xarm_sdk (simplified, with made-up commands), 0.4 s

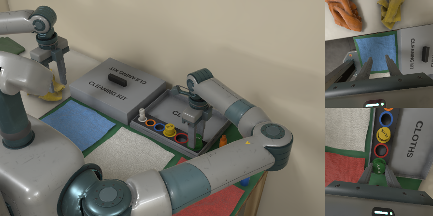R 616 -134 50, 0 0 -100, 100 0 0, 44. L 441 352 188, 0 -1 -100, 100 0 0, 49. Base. Camera -268 -618 1048, 62 44 -65, 58 -81 0
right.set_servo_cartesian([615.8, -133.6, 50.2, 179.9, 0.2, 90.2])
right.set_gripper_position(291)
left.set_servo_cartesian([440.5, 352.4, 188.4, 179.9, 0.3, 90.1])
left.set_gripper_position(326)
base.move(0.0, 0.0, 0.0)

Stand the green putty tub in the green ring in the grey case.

right.set_servo_cartesian([615.8, -133.4, 44.7, 179.8, 0.1, 90.2])
right.set_gripper_position(252)
left.set_servo_cartesian([440.5, 352.4, 188.3, 179.9, 0.3, 90.1])
